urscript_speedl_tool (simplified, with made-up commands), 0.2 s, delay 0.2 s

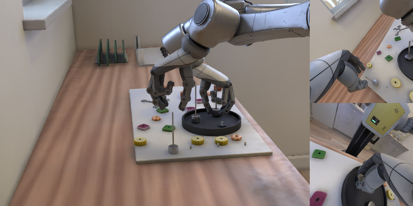R 166 430 1182, -1 100 0, 98 1 -21, 17, tips 16 34 134, 26 67 135, 6 67 135, -11 44 69. L 32 332 965, 1 100 0, 90 -1 -43, 32, tips 15 -27 134, 26 -75 136, 7 -74 135, -11 -44 71. Base. Camera 473, -1 32 95, 100 3 0

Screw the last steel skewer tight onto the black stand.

right: speedl(in_tool([0.003, 0.000, 0.001, 0.01, -0.01, 1.93]), a=5)
right: rq_move(252)
right: set_thumb([0.000, 0.000, 0.000])
right: set_index([0.000, 0.000, 0.000])
right: set_middle([0.000, 0.000, 0.000])
right: set_ring([0.000, 0.000, -0.007])
left: speedl(in_tool([0.000, 0.000, 0.000, 0.00, 0.00, 0.00]), a=5)
left: rq_move(177)
left: set_thumb([0.000, 0.000, 0.000])
left: set_index([0.000, 0.000, 0.000])
left: set_middle([0.000, 0.000, 0.000])
left: set_ring([0.000, 0.000, 0.000])
set_base([0.000, 0.000, 0.00])
